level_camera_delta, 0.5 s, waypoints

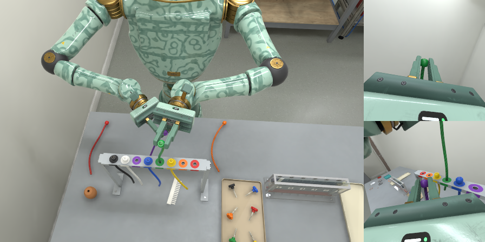R -65 738 395, 65 13 -75, -76 0 -65, 18. L -53 562 271, -30 -25 -92, -95 0 31, 18. Base. Camera 1109, 0 86 51, 100 0 0

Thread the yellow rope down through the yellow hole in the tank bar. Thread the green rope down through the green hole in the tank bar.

R487497503499502499482 L499509502501500499482 B500500500
